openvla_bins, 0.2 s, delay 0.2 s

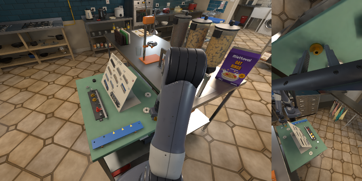R 139 184 798, -5 60 80, -97 17 -19, 40. Base. Camera 693, 0 -74 -67

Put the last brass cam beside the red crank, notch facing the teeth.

128 128 127 128 128 128 0 128 128 128
